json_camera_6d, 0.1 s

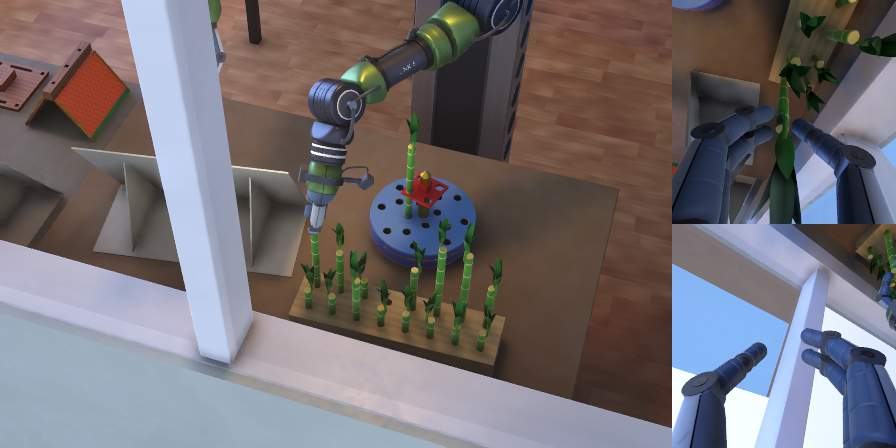R -240 -231 1587, -13 98 18, 94 7 35, 34, tips 0 -26 146, 12 25 147, -12 25 147. L -38 -6 1772, -15 64 76, -7 76 -65, 18, tips 0 17 145, 12 -18 147, -12 -18 147. Base. Camera 1602, -2 -65 -76
{"right": {"position": [-0.240, -0.231, 1.587], "rotation": [-0.325, -0.211, 0.922, 0.936, 0.066, 0.345], "gripper": 0.034, "thumb": [0.000, -0.026, 0.146], "index": [0.012, 0.025, 0.147], "middle": [-0.012, 0.025, 0.147]}, "left": {"position": [-0.038, -0.006, 1.772], "rotation": [0.986, 0.150, 0.075, -0.066, 0.758, -0.649], "gripper": 0.018, "thumb": [0.000, 0.017, 0.145], "index": [0.012, -0.018, 0.147], "middle": [-0.012, -0.018, 0.147]}, "base": [0.000, 0.000, 0.000]}

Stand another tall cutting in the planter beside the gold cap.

{"right": {"position": [-0.240, -0.231, 1.587], "rotation": [-0.325, -0.211, 0.922, 0.936, 0.066, 0.345], "gripper": 0.034, "thumb": [0.000, -0.026, 0.146], "index": [0.012, 0.025, 0.147], "middle": [-0.012, 0.025, 0.147]}, "left": {"position": [-0.038, -0.006, 1.772], "rotation": [0.986, 0.151, 0.075, -0.066, 0.758, -0.649], "gripper": 0.008, "thumb": [0.000, 0.013, 0.145], "index": [0.012, -0.014, 0.147], "middle": [-0.012, -0.014, 0.147]}, "base": [0.000, 0.000, 0.000]}
